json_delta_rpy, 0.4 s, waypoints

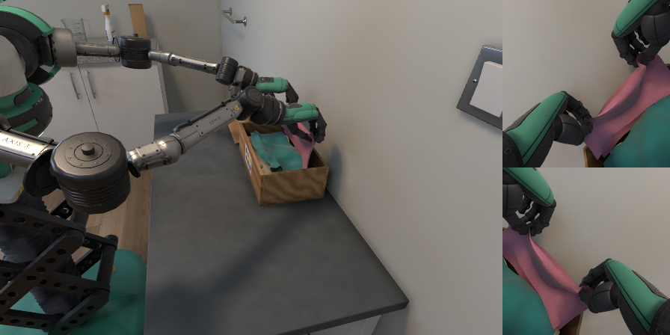R 772 -125 948, 50 -2 -87, 85 23 48, 0, tips 17 43 122, 22 56 125, 4 54 125, -12 50 122, -28 52 110. L 775 53 944, 50 -1 -86, -83 28 -49, 0, tips 16 -44 122, 20 -59 126, 4 -56 124, -12 -52 122, -28 -54 109. Base. Camera 452 -741 1312, 21 80 -56, 97 -24 2

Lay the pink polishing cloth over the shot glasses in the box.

{"right": {"position": {"x": -31.4, "y": -0.1, "z": -24.0}, "rotation": {"roll": 0.1, "pitch": 3.4, "yaw": -0.5}, "thumb": {"thumb_x": 0.1, "thumb_y": 15.6, "thumb_z": -7.0}, "index": {"index_x": -1.6, "index_y": -12.7, "index_z": -5.0}, "middle": {"middle_x": 0.7, "middle_y": -3.8, "middle_z": -2.1}, "ring": {"ring_x": 0.0, "ring_y": -0.1, "ring_z": 0.0}, "little": {"little_x": 0.1, "little_y": 0.0, "little_z": 0.0}}, "left": {"position": {"x": -19.0, "y": 0.6, "z": -25.8}, "rotation": {"roll": 0.0, "pitch": 2.9, "yaw": -0.1}, "thumb": {"thumb_x": 0.9, "thumb_y": -15.2, "thumb_z": -6.8}, "index": {"index_x": -0.2, "index_y": 12.6, "index_z": -4.5}, "middle": {"middle_x": 0.2, "middle_y": 4.1, "middle_z": -1.9}, "ring": {"ring_x": 0.0, "ring_y": 0.1, "ring_z": 0.0}, "little": {"little_x": 0.1, "little_y": 0.0, "little_z": 0.0}}, "base": {"forward": 0.1, "left": 0.0, "turn_left": 0.0}}
